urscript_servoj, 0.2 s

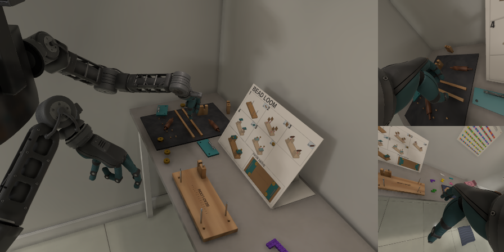R joints 45 42 -39 138 40 -110 60, 432 -155 297, 0 0 -100, 100 0 0, 96, tips 15 -12 123, 24 105 124, 6 106 125, -10 40 66. L joints 26 43 -22 94 9 -105 86, 545 468 122, 0 1 -100, -22 -98 -1, 38, tips 15 -21 124, 24 -74 125, 7 -73 125, -10 -40 66. Torso joints 410. Base. Camera 708 -718 866, -12 82 -56, 99 15 0
servoj([0.7900, 0.7384, -0.6826, 2.4109, 0.7020, -1.9163, 1.0422]) # right
rq_move(0) # right
set_thumb([0.015, -0.012, 0.123]) # right
set_index([0.024, 0.105, 0.124]) # right
set_middle([0.006, 0.106, 0.125]) # right
set_ring([-0.010, 0.040, 0.066]) # right
servoj([0.4520, 0.7437, -0.3753, 1.6477, 0.1637, -1.8323, 1.5087]) # left
rq_move(155) # left
set_thumb([0.015, -0.021, 0.124]) # left
set_index([0.024, -0.074, 0.125]) # left
set_middle([0.007, -0.073, 0.125]) # left
set_ring([-0.010, -0.040, 0.066]) # left
set_torso([0.410])
set_base([0.000, 0.000, 0.0000])

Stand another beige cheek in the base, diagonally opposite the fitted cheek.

set_index([0.023, 0.106, 0.124]) # right
servoj([0.4840, 0.7445, -0.3323, 1.4988, 0.1484, -1.8024, 1.5319]) # left
rq_move(154) # left
set_thumb([0.015, -0.020, 0.124]) # left
set_base([0.000, 0.000, -0.0002])
